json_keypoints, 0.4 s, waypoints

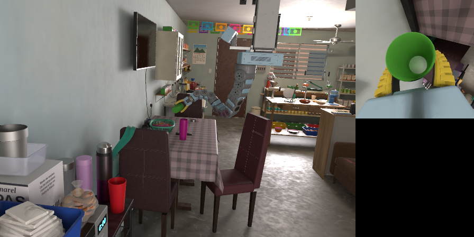R 655 -245 1153, 74 38 -56, -63 7 -78, 67. Base. Camera 378 2234 1629, 11 -97 -22, -99 -12 5
{"arm": {"points": [566.9, -291.3, 1220.2, 682.5, -248.5, 1187.0, 627.8, -242.0, 1119.3]}, "base": [0.0, 0.0, 0.000]}

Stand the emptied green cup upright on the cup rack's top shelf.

{"arm": {"points": [601.7, -228.1, 1264.4, 700.3, -185.1, 1201.6, 658.4, -208.6, 1155.2]}, "base": [0.0, -0.1, -0.001]}
